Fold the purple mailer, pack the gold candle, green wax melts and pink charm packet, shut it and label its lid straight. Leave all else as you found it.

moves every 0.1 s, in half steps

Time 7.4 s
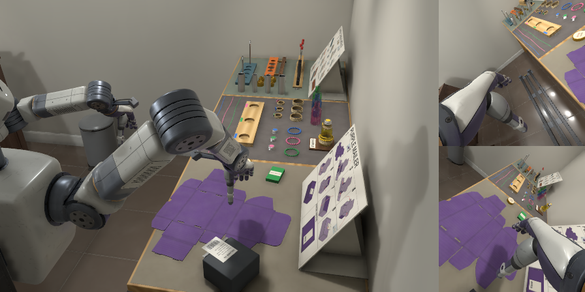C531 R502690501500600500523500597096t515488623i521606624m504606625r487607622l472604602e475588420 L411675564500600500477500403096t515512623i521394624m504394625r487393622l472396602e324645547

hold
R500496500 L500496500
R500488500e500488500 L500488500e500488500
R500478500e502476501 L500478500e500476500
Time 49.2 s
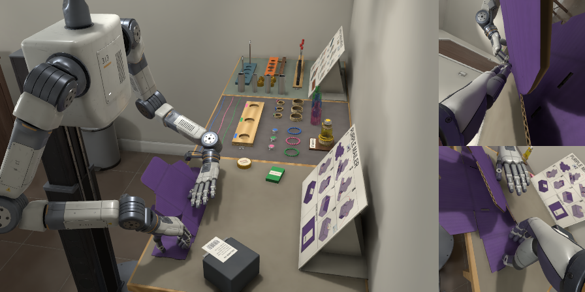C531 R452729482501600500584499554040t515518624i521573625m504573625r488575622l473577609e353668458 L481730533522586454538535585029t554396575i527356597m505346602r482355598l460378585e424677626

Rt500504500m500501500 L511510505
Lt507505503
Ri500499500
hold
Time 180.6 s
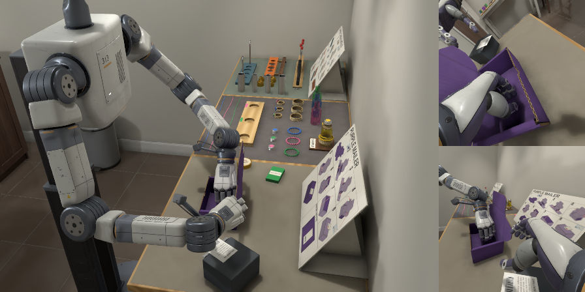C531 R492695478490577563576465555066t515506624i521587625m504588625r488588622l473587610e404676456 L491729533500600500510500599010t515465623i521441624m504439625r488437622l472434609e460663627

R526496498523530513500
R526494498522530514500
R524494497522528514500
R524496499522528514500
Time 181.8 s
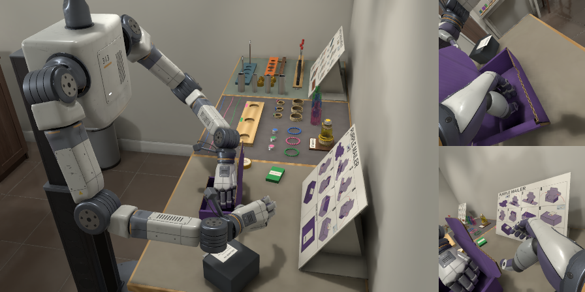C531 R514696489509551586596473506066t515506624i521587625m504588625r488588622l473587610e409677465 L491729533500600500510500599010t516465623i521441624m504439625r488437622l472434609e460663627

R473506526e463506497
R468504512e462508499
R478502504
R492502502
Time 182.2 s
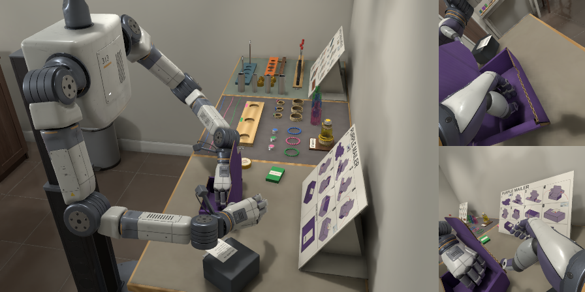C531 R509697491509551586596473505064t514508624i521587625m504588625r488588622l473587610e403679464 L491729533500600500510500599010t516465623i521441624m504439625r488437622l472434609e460663627

Rt501498500
hold
R497502501t501505500i500495500m500495500r500495500l499499499
R481504507t501506500l499499499
R465506513i500495500m500495500r500495500l499500499
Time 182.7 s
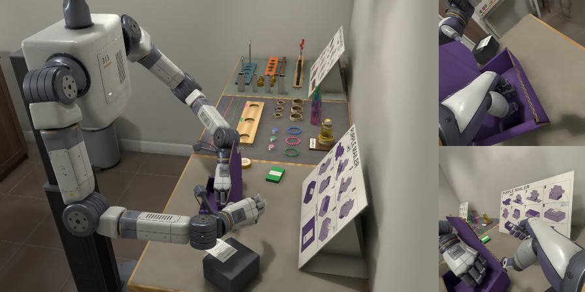C531 R507697492509551586596473506056t514513624i521584625m504584625r488584622l473583611e401679465 L491729532500600500510500599010t516465623i521441624m504439625r488437622l472434609e460663627

R461508519t501504500i500495500m500495500r500495500l499502498
R466506523t501503500i500495500m500495500r500495500
R471504529t501503500i500495500m500495500r500495500
R477502535502502501500t502502501i500495500m500495500r500495500l500497499
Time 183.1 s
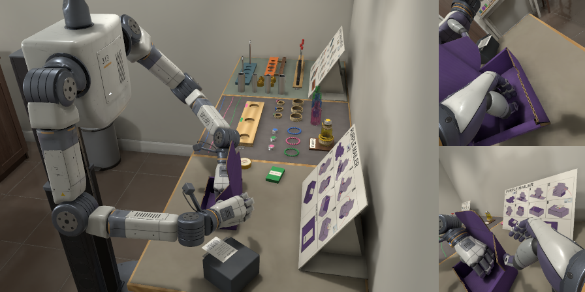C531 R500698496509551585596473506043t512520623i521578625m504578625r488579622l472585609e393680467 L491729532500600500510500599010t516465623i521441624m504439625r488437622l472434609e460663627

R483500539502504501500t503502501i500495500m500495500r500495500l500494500
R488500543500506500500i500495500m500495500r500495500l500494500e475502512
R497500544500506500500t502502500i500495500m500496500r500495500l500494500e481500499
R503500538502506501500t502503500i500495500m500496500r499495500l500494500e490500501
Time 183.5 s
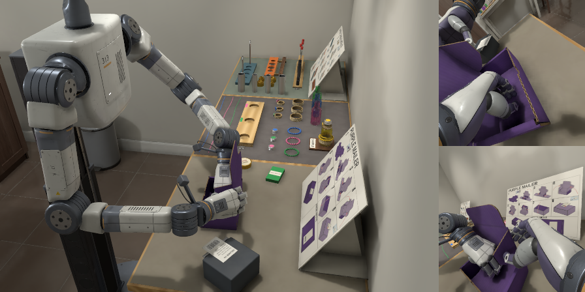C531 R497698505512551585596473502035t513523624i521573626m504572625r488573622l472578609e387681469 L491729533500600500510500599010t515465623i521441624m504439625r488437622l472434609e460663627

R510498535i499500500m500496500r499495500l500494500e498502506
R512498532500504500500t502498500m500496500r500495500l500494500e503500502
R514500526500504500500m500496500r500495500l500494500e505500496
R513500516500504500500m500496500r500495500l500495500e506498494
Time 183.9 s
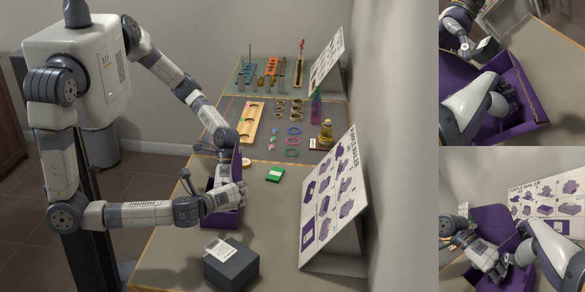C531 R499697511515551585596473499033t514522624i520573626m504568625r487566622l472570609e387681469 L491729532500600500510500599010t516465623i521441624m504439625r488437622l472434609e460663627

R512502511t501502500i501498500m500501500r500499500e506500499
R511502509500502500500t501508499i501495499m500500499e507500504
R512502508
R512502508t501507499m500499500r500499500l500499500
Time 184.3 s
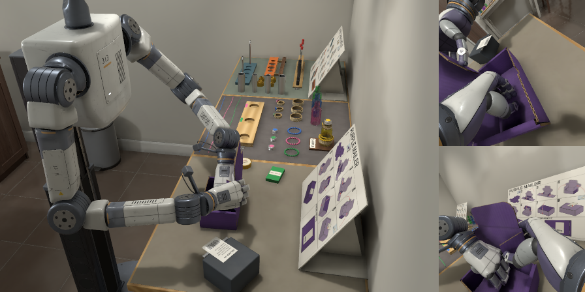C531 R501697513516551585596473498028t515526624i521569625m504567624r487565622l472567609e389681469 L491729532500600500510500599010t516465623i521441624m504439625r488437622l472434609e460662627

R511502505t501506499i500497499m500498500
R509502504t501506499i500496499l500498500
Rt501506499i500496500m500498500r500499500
Rt500503500i500498500r500499500l501498500
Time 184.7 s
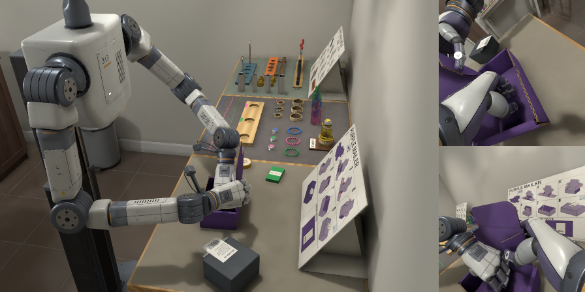C531 R502698514516551585596473498021t515530623i521567624m504565624r487564622l472566609e390681470 L491729532500600500510500599010t516465623i521441624m504439625r488437622l472434609e460662627

Ri500498500m500499500r500498500
Rt500502500i500497500m500498500r500498500l500498500
Rt501503499r500498500l500498500
Rt501504499m500498500
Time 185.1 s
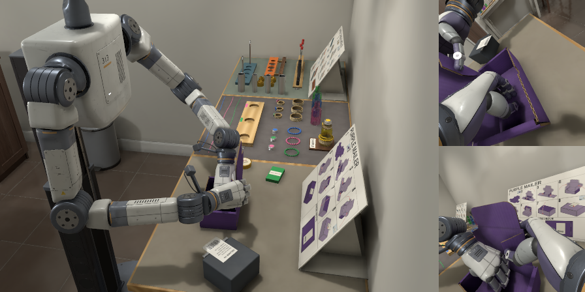C531 R502697514516551585596473498019t515530623i521565625m504563625r487561622l472563609e390681470 L491729532500600500510500599010t516465623i521441624m504439625r488437622l472434609e460662627

Ri500497499r500498500l500498500
Rm500499500
hold
Rt500504500
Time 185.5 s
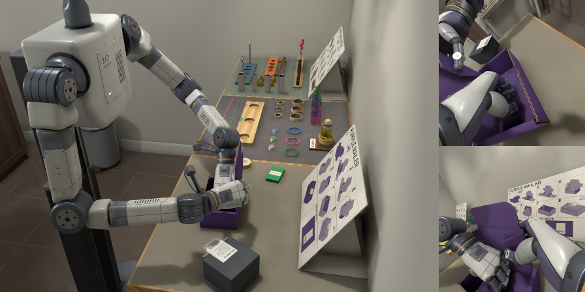C531 R502697514516551585596473498017t515531623i521564624m504562624r487560622l472562609e390681470 L491729532500600500510500599010t516465623i521441624m504439625r488437622l472434609e460662627

Rm500499500
hold
Rt501504499i500497500m500499500r500499500l500499500
Ri500496500m500499500
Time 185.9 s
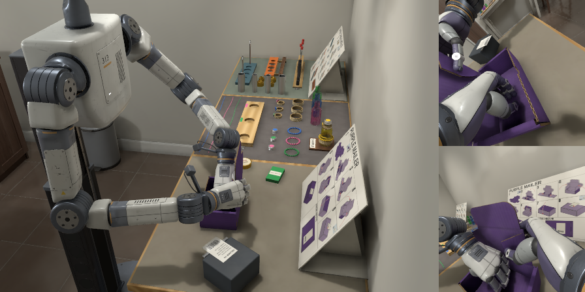C531 R502697514516551585596473498015t515533624i521564624m504561624r487559622l472561609e390681470 L491729532500600500510500599010t516465623i521441624m504439625r488437622l472434609e460662627

Rm500499500r500498500l500498500
Ri499496499m500498500
Rt500504499
Rr500499500
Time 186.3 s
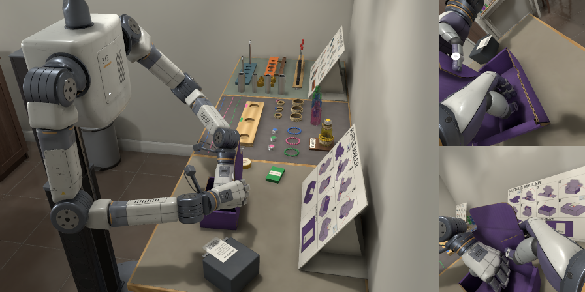C531 R502697514516551585596473498012t515534623i521563625m504559625r487558622l472560609e390681470 L491729533500600500510500599010t516465623i521441624m504439625r488437622l472434609e460662627

R502500501t500502500i500499500
R501498503t500499500i501500500m500501500r500501500
R496498499t500497500i501503500m500503500r500503500l500503500
R491498492t500495500i500505500m500505500r500505500l500505500
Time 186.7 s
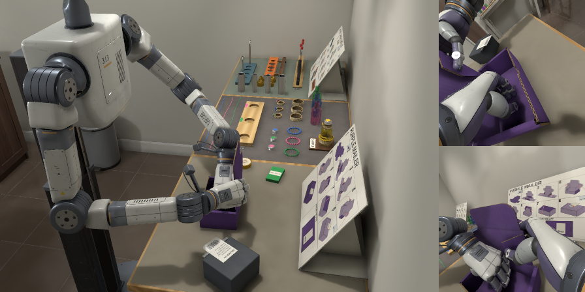C531 R501697514516551585596473498017t514531624i521565625m504561625r487559622l472561609e390681470 L491729532500600500510500599010t516465623i521441624m504439625r488437622l472434609e460662627

R488500482t501489500i500511500m500513500r500516500l501511501
R488502471t501487500i500511500m500510500r500515500l501512501
R491502460t501488500i500510500m500510500l500511500
R492500451t500491500i500504500m500504500l500507499
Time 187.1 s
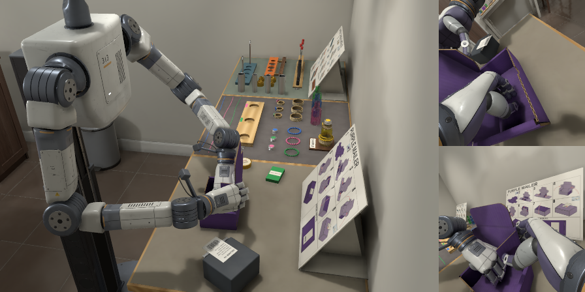C531 R499697507516551585596473498043t516517624i521578625m504574625r487574622l473574610e387680467 L491729533500600500510500599010t516465623i521441624m504439625r488437622l472434609e460662627

R492500444t500498500i500498500
R492502440t500502500
R496502452t500504500
R499502476m500500501
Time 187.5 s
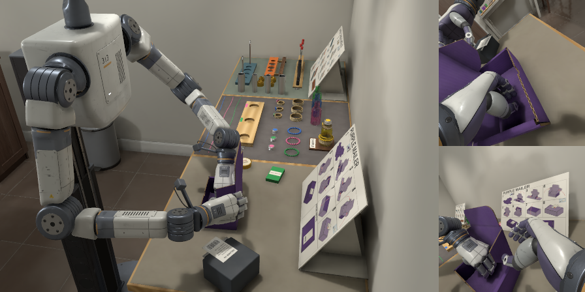C531 R497697496516551585596473498042t516518624i521575625m504574625r487575622l473577609e385678461 L491729532500600500510500599010t516465623i521441624m504439625r488437622l472434609e460662627

Rt499502501
Ri500499500
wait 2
R503500499
L499514504
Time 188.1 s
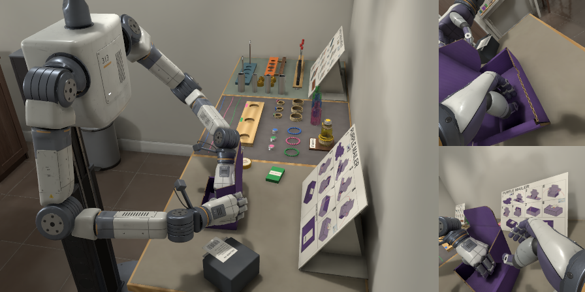C531 R497697496516551585596473498040t515519625i521574625m504574626r487575622l473577609e385678461 L491729533500600500510500599010t516465623i521441624m504439625r488437622l472434609e460662627

Re498510499 Le502508504
Re498518496 Le504514505
Re497522493 Le503518507
R503498499e498524489 Le502522508
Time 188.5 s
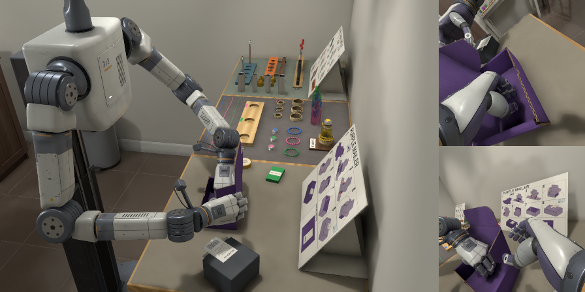C531 R497697496516551585596473498040t515519625i521574625m504574626r487575622l473577609e385681460 L491729532500600500510500599010t515465623i521441624m504439625r488437622l472434609e461664628

Re498528489 L499512504e502526508
Re499532487 Le503530509
Re501536488 Le506532509
Re502538487 Le506532509
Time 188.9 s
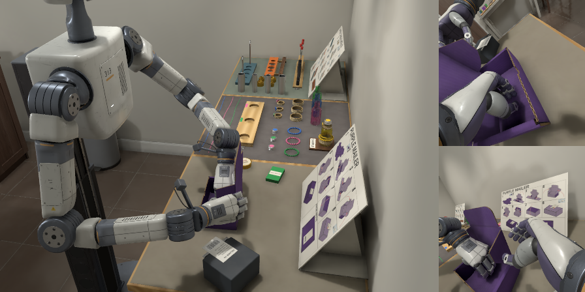C531 R497696496516551585596473498040t515519625i521574625m504574626r487575622l473577609e385688458 L491729533500600500510500599010t515465623i521441624m504439625r488437622l472434609e463670629

Re502538487 Le506532509
Re503536488 Le507532507
Re503538488 Le507532507
Re506538487 L499514504e507534507
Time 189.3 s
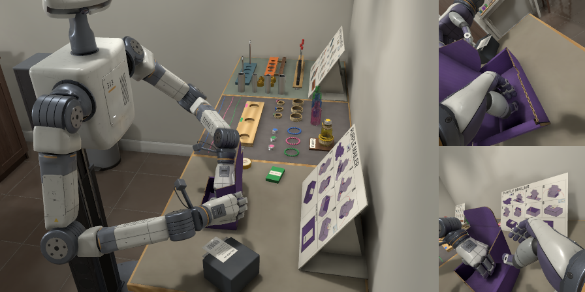C531 R497696496516551585596473498040t515519625i521574625m504574626r487575622l473577609e386696455 L491729532500600500510500599010t515465623i521441624m504439625r488437622l472434609e465677631

Re506536487 Le506532506
R502502501e505532489 Le504528505
Re506526492 Le504524505
R503502499e504522493 Le502520504
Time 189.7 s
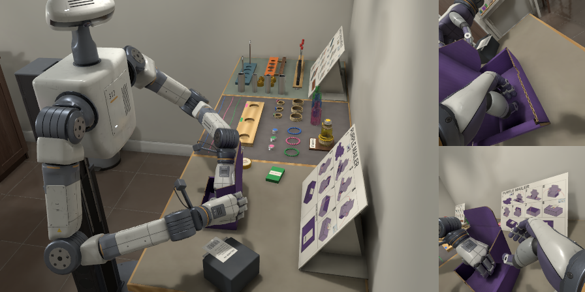C531 R497696496516551585596473498040t515519625i521574625m504574626r487575622l473577609e387703453 L491729532500600500510500599010t515465623i521441624m504439625r488437622l472434609e467682632

Re503516495 L499516504
hold
hold
hold
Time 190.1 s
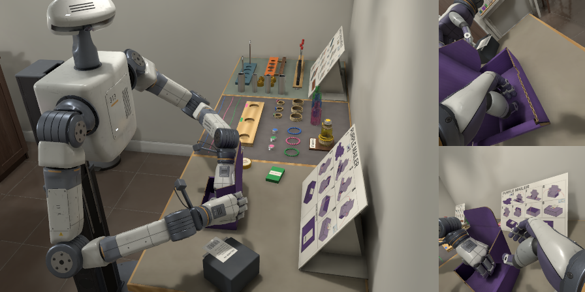C531 R497696496516551585596473498040t515519625i521574625m504574626r487575622l473577609e388705452 L491729532500600500510500599010t515465623i521441624m504439625r488437622l472434609e467684632

hold
R494506491486496500500 L497496501i500496501r500499500
R487508484471490500500 L493474496502502501500t499510502i500490502m500492502r500493501l500494501
R483506482465488498500 L483446486t499522502i500479502m500481502r500480501l499482501
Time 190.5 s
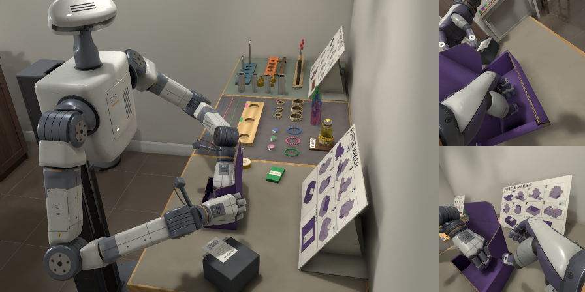C531 R495698494512562578596473506040t515519625i521574625m504574626r487575622l473577609e388703448 L490725532499600501511500599023t515471625i521434626m504434626r488433622l472431610e468683632

R481506482465488498500 L476426482t500530500i500472500m500476500r500475501l497474499
R481506482465486498500 L478414486t500525499i500476499l499478497
R481508482464486500500 L488412499500498500500m500485499r500487499l502488497
R483508482464488500500 L498444539500492500500m500491499r500493499
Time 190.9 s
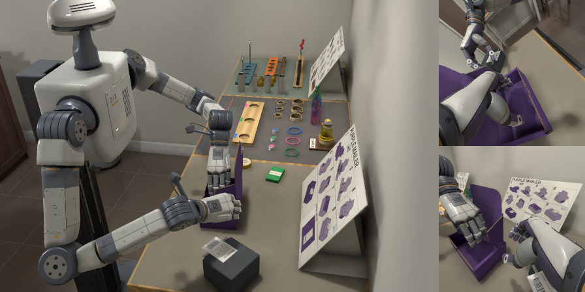C531 R490700489506580560595477521040t515519625i521574625m504574626r487575622l473577609e390697439 L486707531500600500510500600076t515499624i521407626m504409626r487408622l472405607e472679631

R482508483464488500500 L502478580500484500500
R481508485465488498500 L502498602502480501500
R480508487465486498500 L502500605500480500500
R481508485464486500500 L505498602500480500500
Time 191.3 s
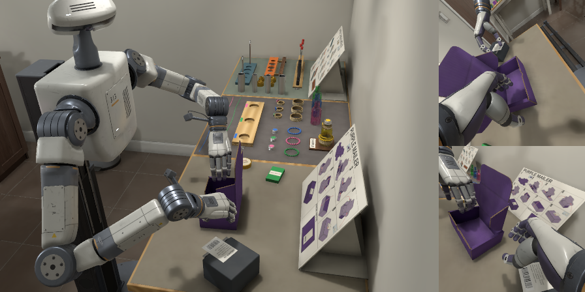C531 R486702485502593537592483536040t515519625i521574625m504574626r487575622l473577609e391692432 L487706552500600500496500600079t515500624i521406625m504406625r487406622l473405607e464673649

R482508483466488501500 L506498600502480501500
R482510483467488499500 L504498599502482501500
R481510485465486498500 L505500602500482500500
R478510486464486500500e510488485 L511502599500484500500
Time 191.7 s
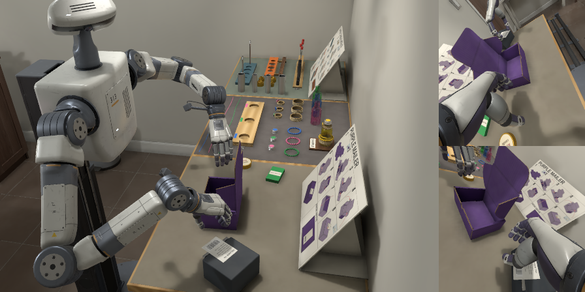C531 R482704481500599512588494547040t515519625i521574625m504574626r487575622l473577609e393687427 L488706573500600500482500598079t515500624i521406625m504406625r487406622l473405607e451659667

R481510485467488499500 L525508593501488498500
R491506489480494501500 L548520573501502496500
R498502496493498500500 L570532554502514494500
L582538543503520492500
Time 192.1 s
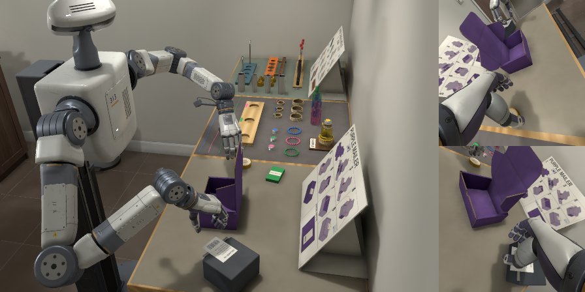C531 R480705478500600500586500551040t515519625i521574625m504574626r487575622l473577609e395686425 L500710588503600501485500599079t515500624i521406625m504406625r487406622l473405607e445650673

L582540535501522491500
L568544528500520493500
L549544520502516494500
L527546511
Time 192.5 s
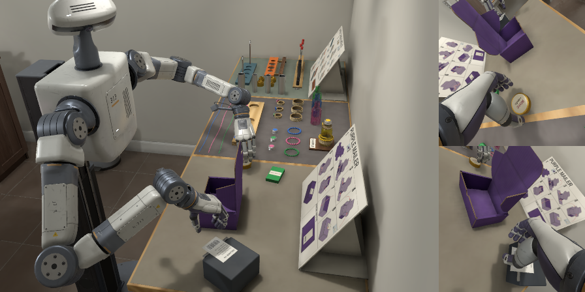C531 R480705478500600500586500551040t515519625i521574625m504574626r487575622l473577609e394686425 L512718593508600500497500600079t515500624i521406625m504406625r487406622l473405607e450658668

L509542504
L499526502
L499510502
hold
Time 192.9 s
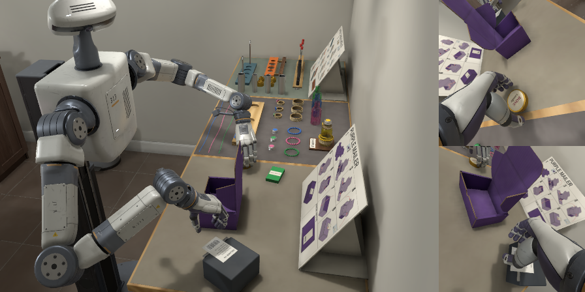C531 R480705478500600500586500551040t515519625i521574625m504574626r487575622l473577609e395686425 L514724593508600501498499600079t515500624i521406625m504406625r487406622l473405607e450661667

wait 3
L498498499
R497502501
hold
hold
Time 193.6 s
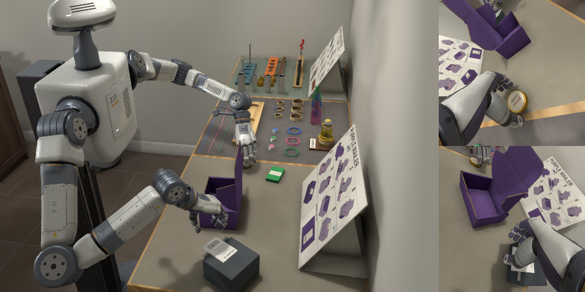C531 R480706478500600500586500551040t515519625i521574625m504574626r487575622l473577609e394686426 L514724593508600501498499600079t515500624i521406625m504406625r487406622l473405607e450661667

hold
L500520500t500486500i500512500m500512500r500511500l500508502
L500536500
L500528500t500487500i500511500m500512500r500511499l500511502
